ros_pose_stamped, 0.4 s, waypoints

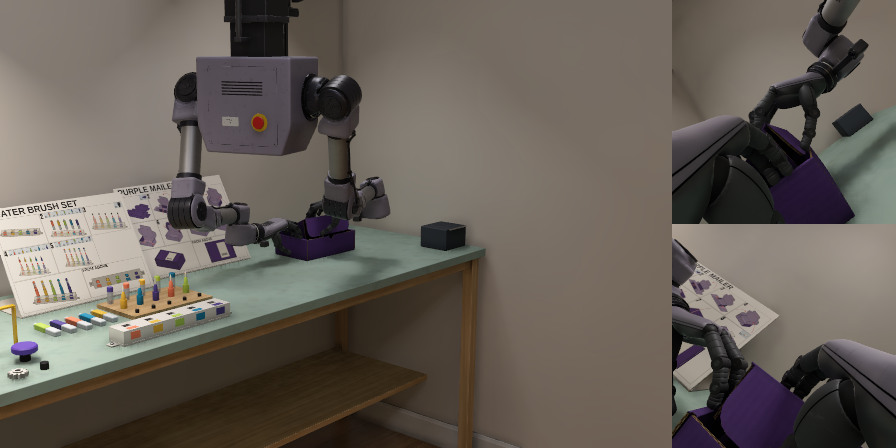R 483 53 109, -2 68 -74, -1 74 68, 52, tips 16 15 125, 24 83 125, 5 80 125, -13 77 122, -34 76 110. L 400 100 58, 67 -28 -69, -64 26 -72, 47, tips 15 -16 124, 23 -78 125, 5 -78 125, -14 -78 122, -35 -78 110. Base. Camera -2168 -1206 693, 89 40 -19, 41 -91 0
right_pose: {position: {x: 0.4835, y: 0.0526, z: 0.1089}, orientation: {x: 0.010, y: -0.931, z: -0.364, w: 0.008}}
right_gripper: {position: 0.0520}
right_thumb: {thumb_x: 0.0163, thumb_y: 0.0145, thumb_z: 0.1247}
right_index: {index_x: 0.0238, index_y: 0.0826, index_z: 0.1248}
right_middle: {middle_x: 0.0050, middle_y: 0.0804, middle_z: 0.1245}
right_ring: {ring_x: -0.0135, ring_y: 0.0771, ring_z: 0.1216}
right_little: {little_x: -0.0341, little_y: 0.0759, little_z: 0.1096}
left_pose: {position: {x: 0.4004, y: 0.0997, z: 0.0581}, orientation: {x: -0.512, y: 0.764, z: -0.327, w: 0.218}}
left_gripper: {position: 0.0472}
left_thumb: {thumb_x: 0.0150, thumb_y: -0.0156, thumb_z: 0.1244}
left_index: {index_x: 0.0233, index_y: -0.0777, index_z: 0.1252}
left_middle: {middle_x: 0.0050, middle_y: -0.0779, middle_z: 0.1251}
left_ring: {ring_x: -0.0135, ring_y: -0.0778, ring_z: 0.1216}
left_little: {little_x: -0.0346, little_y: -0.0784, little_z: 0.1098}
base: {forward: 0.0000, left: 0.0000, turn_left: 0.000}

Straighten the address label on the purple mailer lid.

right_pose: {position: {x: 0.4832, y: 0.0542, z: 0.1105}, orientation: {x: 0.013, y: -0.933, z: -0.361, w: 0.007}}
right_gripper: {position: 0.0550}
right_thumb: {thumb_x: 0.0165, thumb_y: 0.0123, thumb_z: 0.1248}
right_index: {index_x: 0.0238, index_y: 0.0850, index_z: 0.1248}
right_middle: {middle_x: 0.0050, middle_y: 0.0827, middle_z: 0.1246}
right_ring: {ring_x: -0.0135, ring_y: 0.0793, ring_z: 0.1216}
right_little: {little_x: -0.0347, little_y: 0.0782, little_z: 0.1096}
left_pose: {position: {x: 0.3966, y: 0.0996, z: 0.0489}, orientation: {x: -0.514, y: 0.768, z: -0.318, w: 0.212}}
left_gripper: {position: 0.0320}
left_thumb: {thumb_x: 0.0149, thumb_y: -0.0152, thumb_z: 0.1244}
left_index: {index_x: 0.0232, index_y: -0.0721, index_z: 0.1250}
left_middle: {middle_x: 0.0050, middle_y: -0.0640, middle_z: 0.1213}
left_ring: {ring_x: -0.0137, ring_y: -0.0775, ring_z: 0.1217}
left_little: {little_x: -0.0344, little_y: -0.0777, little_z: 0.1097}
